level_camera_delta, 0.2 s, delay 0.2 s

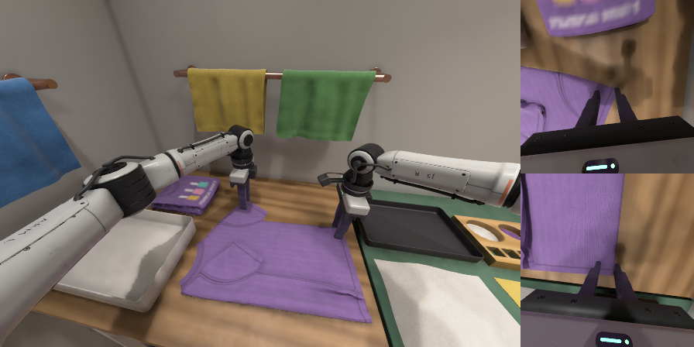R 245 463 352, 0 100 0, 19 0 98, 32. L -57 462 476, 0 100 0, 19 0 98, 34. Base. Head 10 35. Camera 1257, 0 57 82, 100 0 0

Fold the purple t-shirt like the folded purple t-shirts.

R500503497500500500490 L499503497500500500490 E501500
